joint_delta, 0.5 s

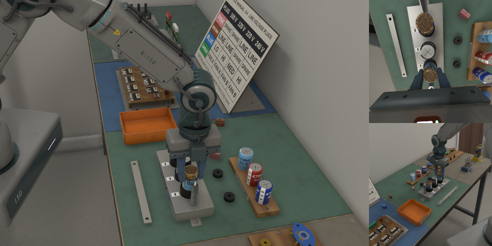R joints 15 32 20 102 -14 48 79, 567 0 939, -1 0 -100, 93 38 0, 34. Torso joints 515. Base. Camera 620 -697 1592, -8 80 -59, 99 14 4

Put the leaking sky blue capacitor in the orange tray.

R510430533475543599439487 B500500500
